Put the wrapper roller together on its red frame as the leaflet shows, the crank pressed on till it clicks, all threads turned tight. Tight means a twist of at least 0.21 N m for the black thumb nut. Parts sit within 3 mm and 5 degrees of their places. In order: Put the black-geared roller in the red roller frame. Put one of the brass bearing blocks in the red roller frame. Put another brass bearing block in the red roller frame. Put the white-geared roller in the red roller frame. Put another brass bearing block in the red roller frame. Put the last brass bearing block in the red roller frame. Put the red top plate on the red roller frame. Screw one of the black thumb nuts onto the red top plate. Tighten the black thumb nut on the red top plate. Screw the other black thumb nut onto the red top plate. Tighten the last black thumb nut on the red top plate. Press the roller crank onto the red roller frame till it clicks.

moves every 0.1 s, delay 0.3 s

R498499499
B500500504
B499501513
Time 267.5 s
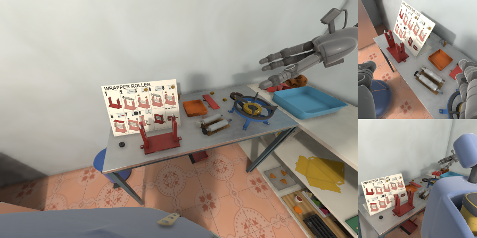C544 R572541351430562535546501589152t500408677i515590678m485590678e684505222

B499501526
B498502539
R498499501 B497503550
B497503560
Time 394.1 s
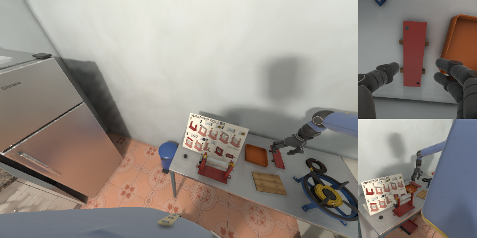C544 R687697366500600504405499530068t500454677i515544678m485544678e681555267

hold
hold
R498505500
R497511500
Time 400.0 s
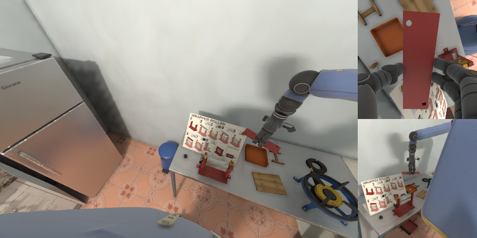C544 R615643355500600498426498433049t500464676i515536678m485536678e674518273

R445502491500487501500e481501529
R446506491499488501500e480504531
R447513491499488501500e479509533
R454524493500487501500e480517532
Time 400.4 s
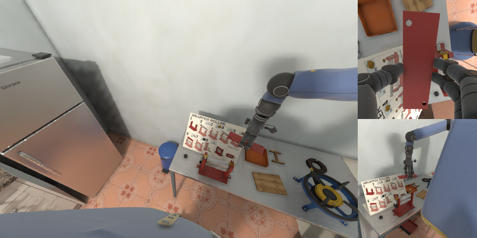C544 R591644352500600498441498419049t500464676i515536678m485536678e666516286

R463532495500488501500e484523528
R478532495500491501500e490525519
R491526497500494501500e497519509
R498514499e501511502
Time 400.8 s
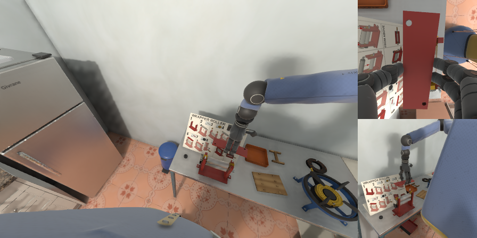C544 R569655348500600497459497409049t500464676i515536678m485536678e654522304

R499502499500499500500e501505500
Re503503498
hold
R498499499
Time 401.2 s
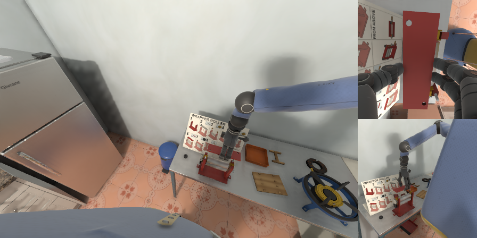C544 R567662347499600496465496407049t500464676i515536678m485536678e652527307

R496499496
R492499492
R489500489501500500500
R487500487e497502503
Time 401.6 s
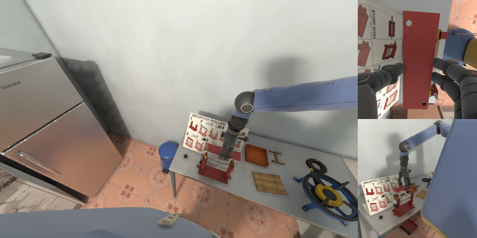C544 R567662347499600496465496406049t500464676i515536678m485536678e653527307

R487501486e496501504
R488502487
R492504492
R496504496
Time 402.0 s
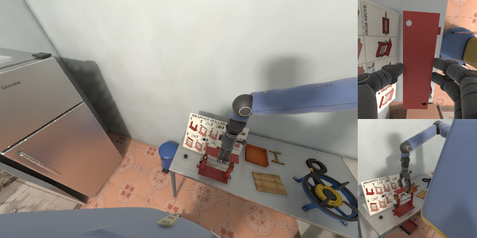C544 R562663343499600497465497406049t500464676i515536678m485536678e651528309

R498502498
hold
hold
hold
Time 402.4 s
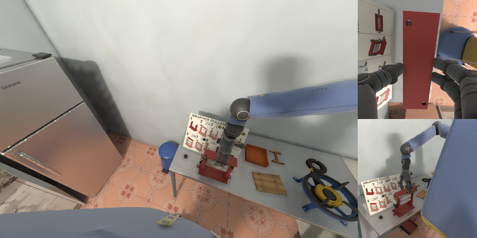C544 R560666340499600497465497406049t500464676i515536678m485536678e650530310

hold
hold
R498499500
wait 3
R499499499
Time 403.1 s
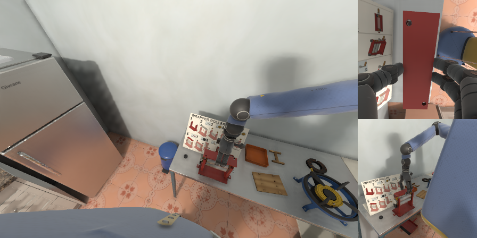C544 R560666340499600497465497406049t500464676i515536678m485536678e650530311

R499500499
R499502499
R499503499
R499503499
R498503499
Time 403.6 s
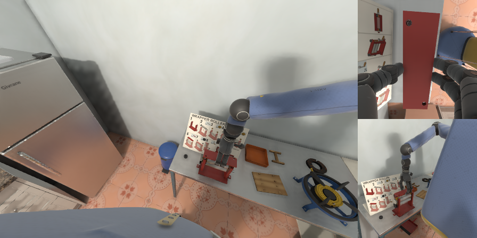C544 R560667340499600497465497406049t500464676i515536678m485536678e650531311

R498503499500500499500
R498503499
R499503500
R499504499
